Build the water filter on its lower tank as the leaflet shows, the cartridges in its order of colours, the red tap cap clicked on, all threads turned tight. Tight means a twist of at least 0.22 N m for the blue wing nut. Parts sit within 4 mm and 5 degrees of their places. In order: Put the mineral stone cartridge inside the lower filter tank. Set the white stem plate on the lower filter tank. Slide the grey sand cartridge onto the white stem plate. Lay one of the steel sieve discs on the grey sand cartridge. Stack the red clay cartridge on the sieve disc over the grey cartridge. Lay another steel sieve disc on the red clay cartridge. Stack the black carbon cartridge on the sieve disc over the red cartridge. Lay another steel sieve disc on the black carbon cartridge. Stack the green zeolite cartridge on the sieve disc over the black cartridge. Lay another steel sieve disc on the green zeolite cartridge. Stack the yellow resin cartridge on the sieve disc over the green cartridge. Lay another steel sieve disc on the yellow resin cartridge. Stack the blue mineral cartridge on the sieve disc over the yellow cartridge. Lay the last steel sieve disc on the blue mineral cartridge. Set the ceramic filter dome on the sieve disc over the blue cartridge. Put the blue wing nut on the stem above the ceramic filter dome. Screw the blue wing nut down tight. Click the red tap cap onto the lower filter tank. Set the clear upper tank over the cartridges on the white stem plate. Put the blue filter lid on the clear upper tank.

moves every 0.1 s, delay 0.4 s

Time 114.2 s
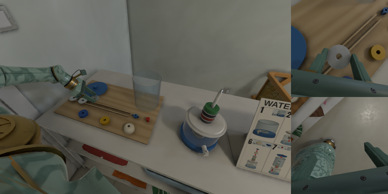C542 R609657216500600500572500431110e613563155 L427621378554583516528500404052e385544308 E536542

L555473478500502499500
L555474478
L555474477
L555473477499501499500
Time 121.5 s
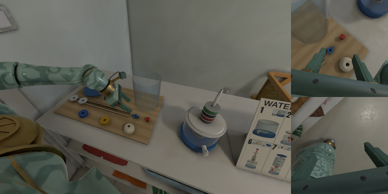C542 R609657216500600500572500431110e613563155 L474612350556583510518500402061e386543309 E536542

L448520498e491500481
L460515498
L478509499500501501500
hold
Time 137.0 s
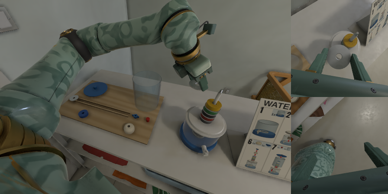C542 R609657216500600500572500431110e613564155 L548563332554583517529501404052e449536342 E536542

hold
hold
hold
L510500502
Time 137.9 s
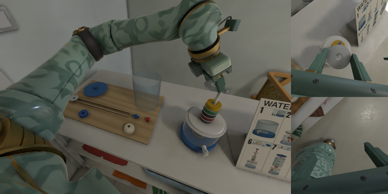C542 R609657216500600500572500431110e613564155 L558561329555582512521500402052e462534341 E536542

L502512500
L500514500
L499515500
L499518500
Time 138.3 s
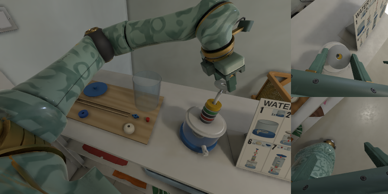C542 R609657216500600500572500431110e613564155 L565563331555583511520500402052e467535340 E536542

L500526500
L500531500
L499528500
L499520499
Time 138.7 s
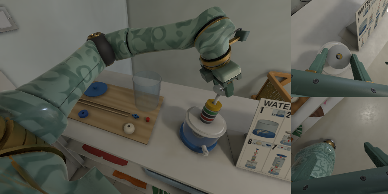C542 R609657216500600500572500431110e613564155 L566568331555583511520500402052e467538340 E536542

L499510499
hold
hold
hold
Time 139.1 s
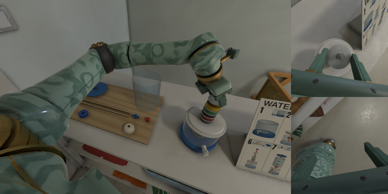C542 R609657216500600500572500431110e613564155 L566581331555583511520500402052e466546341 E536542

L500499500500500500510
L500499500500500500509
hold
hold
L493492499
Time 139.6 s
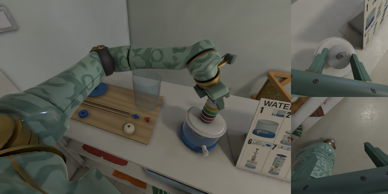C542 R609657216500600500572500431110e613564155 L565583331555583511520500402052e466547341 E536542

L483480497
L469478499
L455489504500501500500
L445503509
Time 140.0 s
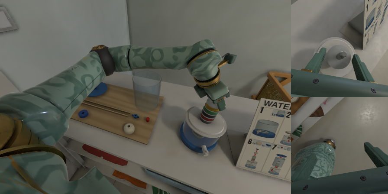C542 R609657216500600500572500431110e613564155 L565582331555583511520500402061e466547341 E536542

L441514511499502501500
L440519512499502501500
L441520513500502500500
L441521513500502500500
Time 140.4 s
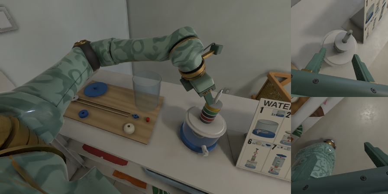C542 R609657216500600500572500431110e613564155 L550576331556582511519500402061e454543342 E536542

L441521513500502501500
L441520513500502501500
L441520512500502500500
L441520512499502500500
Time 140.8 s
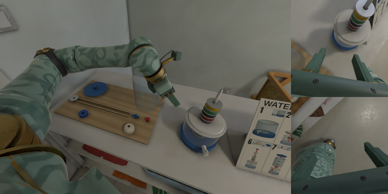C542 R609657216500600500572500431110e613564155 L521585337556582509516500401061e419549336 E536542

L441520513499502501500
L441521513500502501500
L442520513500502501500e472490464
L441520513500502501500
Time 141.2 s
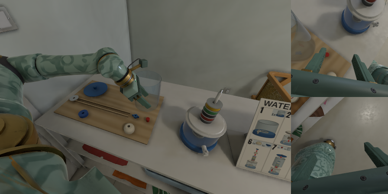C542 R609657216500600500572500431110e613564155 L499593342556582508513500401061e400548324 E536542

L442520513500502500500
L441521512500502500500
L441521513500503501500
L441520513e494500487
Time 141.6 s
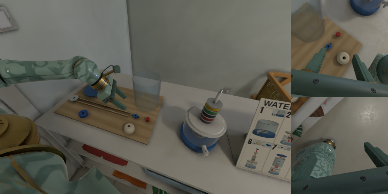C542 R609657216500600500572500431110e613563155 L473602348556583506511500401061e385542307 E536542

L442520512500502501500e495504489
L442520512500502500500
L442520513500503500500
L443520513
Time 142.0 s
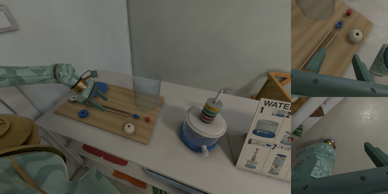C542 R609657216500600500572500431110e613563155 L447611353556583504507499400061e379539297 E536542

L445519512500502501500
L453516510501502501500
L465512508501502501500
L478508505
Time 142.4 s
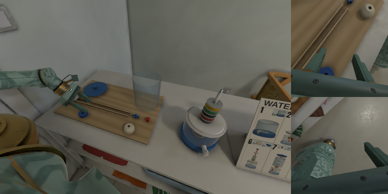C542 R609657216500600500572500431110e613563155 L421619359557582502504499400061e378541295 E536542

hold
L498501500
L500500500
hold
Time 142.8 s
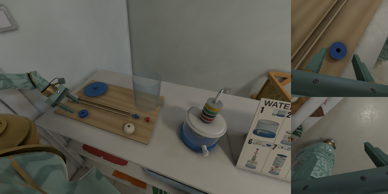C542 R609657216500600500572500431110e613563155 L402626363557582501502500400061e381544301 E536542

hold
hold
hold
hold
L506509499
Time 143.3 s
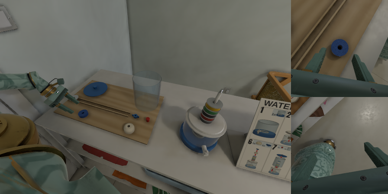C542 R609657216500600500572500431110e613563155 L402626363556583501502500400061e381544301 E536542

L511518498
L513520499
L512518499
L511516499
L509514500
L505508500
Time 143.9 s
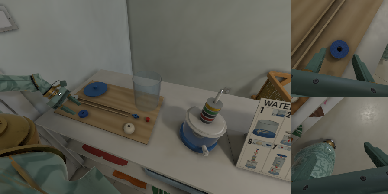C542 R609657216500600500572500431110e613563155 L404630363556583501502500400061e382545303 E536542

hold
hold
hold
L500500500500500500460
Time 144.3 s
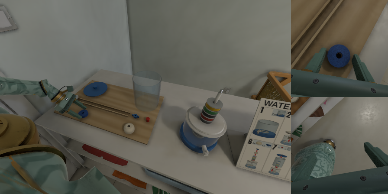C542 R609657216500600500572500431110e613563155 L409637363556583501502500400061e384547307 E536542

L500500500500500500460
L500499500500500500460
L500499500500500500490
L500497500500500500490
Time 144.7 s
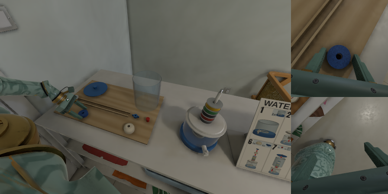C542 R609657216500600500572500431110e613563155 L409638363556583501502500400061e384547307 E536542

L504482499500500500490
L511466497e487491478
L527461492500499500500e486490474
L544465489500498499500
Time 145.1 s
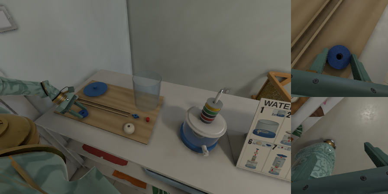C542 R609657216500600500572500431110e613563155 L409638363556583501502500400051e384547307 E536542

L554469487500498499500
L558471486500498499500
L558472485500498499500
L559472485499498499500e502498504
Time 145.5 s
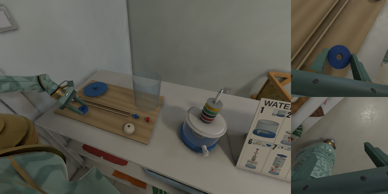C542 R609657216500600500572500431110e613563155 L415626361556583502503500400051e380543299 E536542

L559472486499498499500e504502509
L559472486500498499500e506503514
L559472486500497499500e510504520
L559472485e514506526
